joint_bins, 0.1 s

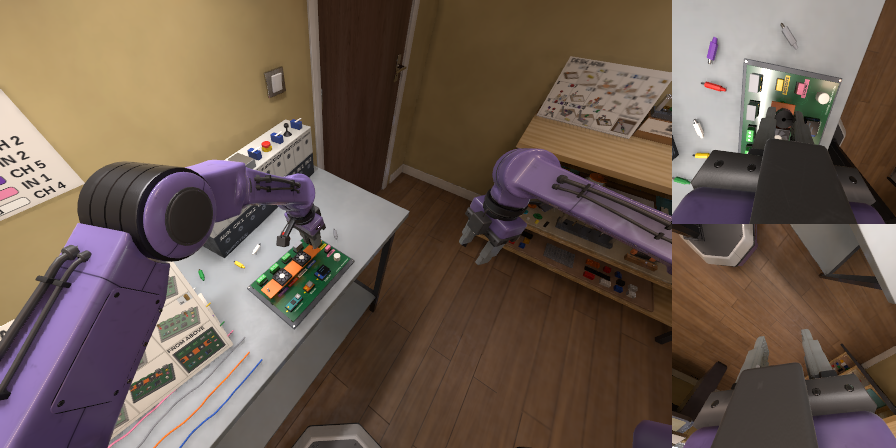R joints 107 71 76 109 -48 -110 -33, 474 -334 1071, 0 0 -100, 97 26 0, 49. L joints 120 -14 13 70 11 -45 -10, 609 43 956, 14 -13 -98, -65 -76 1, 24. Torso joints 829. Base. Camera 130 -4 1544, 68 -3 -74, -5 -100 0

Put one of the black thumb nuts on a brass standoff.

128 128 128 128 128 128 128 133 128 128 128 128 128 128 128 0 128 128 128 128
